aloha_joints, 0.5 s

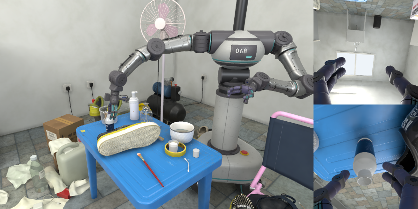R joints 86 67 32 40 -42 -40 -75, 270 -583 550, 13 -22 -97, 83 56 -2, 41, tips 0 -26 96, 8 26 97, -8 26 97. L joints 39 24 108 117 -17 42 151, 350 -70 690, 72 -67 -14, 68 73 0, 50, tips 0 31 96, 8 -31 97, -8 -31 97. Torso joints 76. Camera 1055 -283 904, -93 -11 -35, -12 99 0
[0.677, 0.420, 1.876, 2.040, -0.297, 0.740, 2.632, 0.61, 0.000, 0.031, 0.096, 0.008, -0.031, 0.097, -0.008, -0.031, 0.097, 1.506, 1.175, 0.561, 0.701, -0.735, -0.703, -1.309, 0.50, 0.000, -0.026, 0.096, 0.008, 0.026, 0.097, -0.008, 0.026, 0.097, 0.076]

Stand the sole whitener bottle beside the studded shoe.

[0.672, 0.420, 1.876, 2.035, -0.305, 0.734, 2.635, 0.60, 0.000, 0.031, 0.096, 0.008, -0.030, 0.097, -0.008, -0.031, 0.097, 1.865, 1.312, 0.442, 0.961, -1.114, -0.726, -1.076, 0.50, 0.000, -0.027, 0.096, 0.008, 0.026, 0.097, -0.008, 0.026, 0.097, 0.078]
